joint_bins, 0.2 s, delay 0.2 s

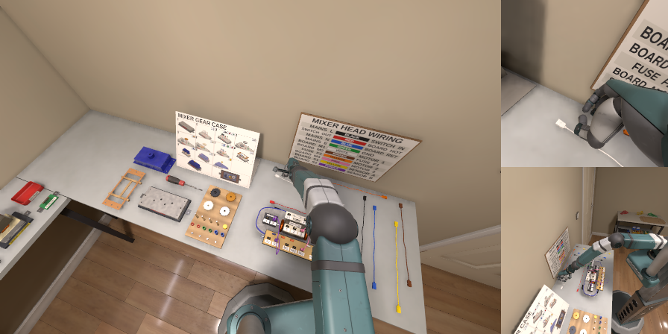R joints -78 78 60 1 27, 189 723 70, -24 16 -96, 55 83 0, 1, tips 17 35 106, 18 59 108, 7 43 74. Torso joints 813. Base. Head 82 58. Camera -50 242 930, 7 52 -85, 99 -14 0

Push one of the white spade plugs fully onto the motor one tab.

128 129 127 128 128 3 128 128 128 128 128 128 128 128 128 128 128 128 128 128 128
